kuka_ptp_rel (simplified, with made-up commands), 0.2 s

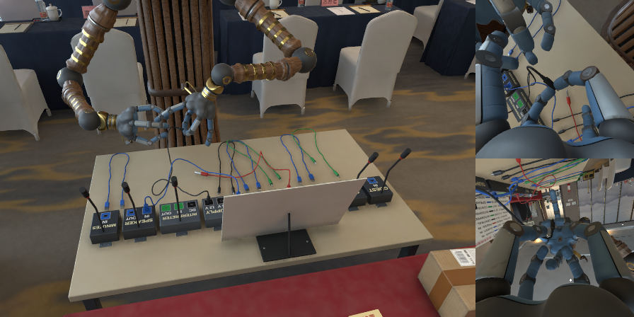R joints 97 39 -112 111 116 -62 -115, 510 -103 210, 11 98 -13, -53 17 83, 47, tips 0 -33 179, 33 0 179, 0 34 179, -34 0 179. L joints 51 59 -100 122 70 -65 70, 521 -29 180, 1 -57 -82, -100 -1 0, 4, tips 0 11 162, 116 0 177, 0 -12 162, -116 0 177. Torso joints 384. Base. Camera 1773 -47 965, -79 15 -60, 19 98 0

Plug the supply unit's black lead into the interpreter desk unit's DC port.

R: PTP_REL {A1 -0.30, A2 2.41, A3 -3.13, A4 2.08, A5 0.28, A6 6.11, A7 3.81}
R: GRIP(47.7)
L: GRIP(0.0)
